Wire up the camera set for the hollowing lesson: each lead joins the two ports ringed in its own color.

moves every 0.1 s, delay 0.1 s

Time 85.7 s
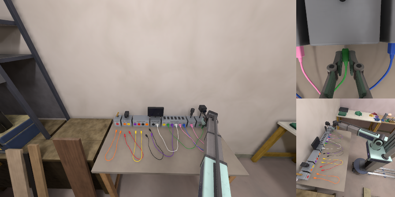C531 R640703446500595533600500500013e629647406

R500500504
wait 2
R500500505
R500500508502500500500
R500500511
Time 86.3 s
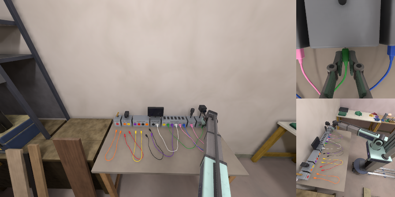C531 R640703447500595532600500500013e629647407

R500500513
R500500516503500500500
R500500518
R500499515
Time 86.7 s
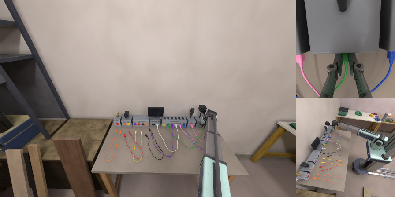C531 R640703450500595532600500500013e629648410

hold
hold
R501500506503500500500
R501500499502500500500
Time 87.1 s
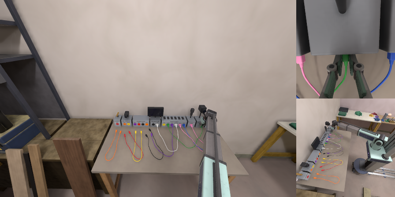C531 R640703450500595532600500500013e629648411

R500500497
hold
R499500498500499500500
hold
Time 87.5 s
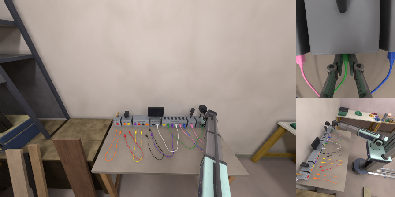C531 R641703449500594533600500499013e629648408

hold
R499499499500500500517
R500499500
hold
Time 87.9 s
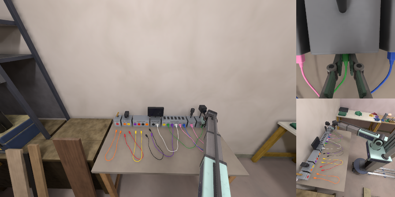C531 R640703449500594533600500500019e629648408

R500500501
hold
hold
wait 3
R500491498
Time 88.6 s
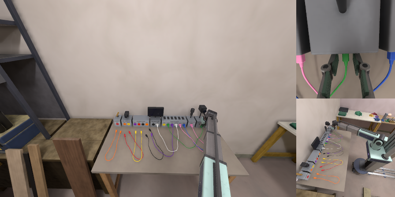C531 R640703449500594533600500500030e629647408

R497482496
R485475493
R468476491500499500500
R452484492
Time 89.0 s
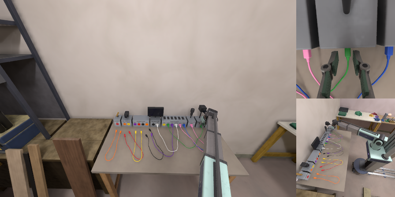C531 R636696447500594533600500500030e625641406

R442493493500498500500
R438500494
R436501495500498500500
R436501495
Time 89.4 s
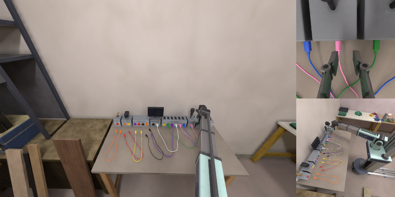C531 R618694445500594533600500502030e611640403

R435501494500498500500
R436502494
R436502494
R436501495500498501500
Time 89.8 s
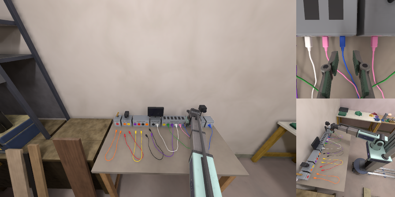C531 R593695442499594533600499504030e587640399

R436501495
R436501495500498501500
R436501494499498500500
R436501494
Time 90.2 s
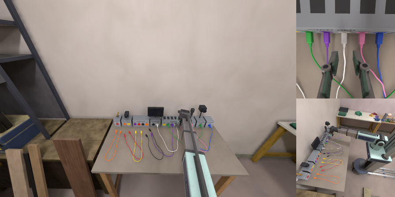C531 R570695440498594533600500506030e568640397

R436501494500498500500
R436501494
R436501495
R436501495500498501500
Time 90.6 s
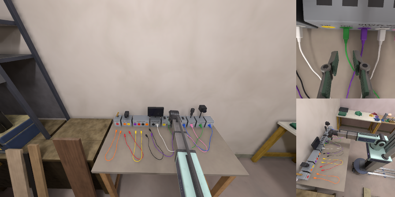C531 R551695438498594533600499507030e553641395

R436501495
R436501494
R436501494500498500500
R436501495
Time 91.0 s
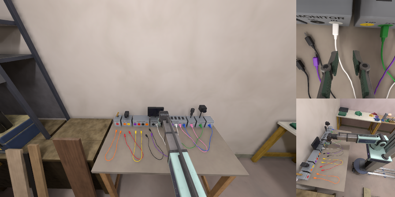C531 R528696435497595533600500509030e535641392

R436501495500498500500
R436501495
R436502494500498501500
R437502494
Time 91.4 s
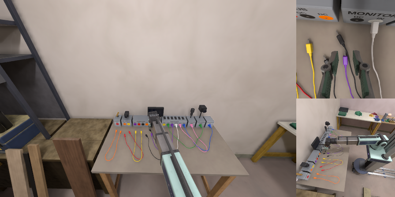C531 R506696433497595533599499511030e516641391

R439501495
R449501496500499500500
R462500497
R479500498
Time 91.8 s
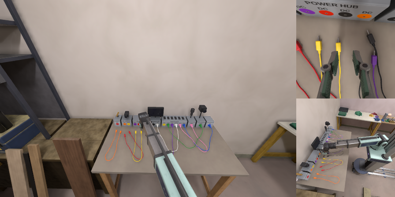C531 R485697431496594533599499512030e495642389

R491500499
hold
hold
R500508502
R499517504
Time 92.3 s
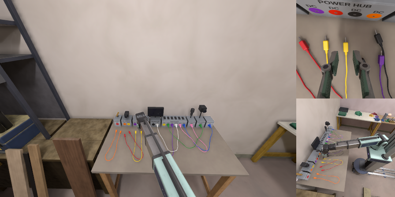C531 R482697431496594532599500513030e493642389

R499528506
R499534506
R499532504
R500525502
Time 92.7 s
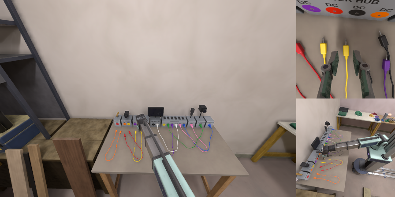C531 R482706432496594533599500513030e493651391

R500514500
hold
hold
R500500500500499500470
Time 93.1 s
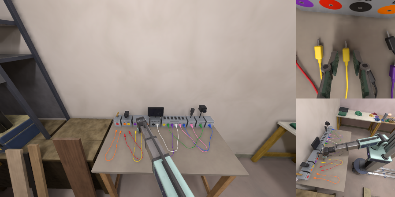C531 R482711433496594533599500513030e493654391

hold
R500500500
hold
hold
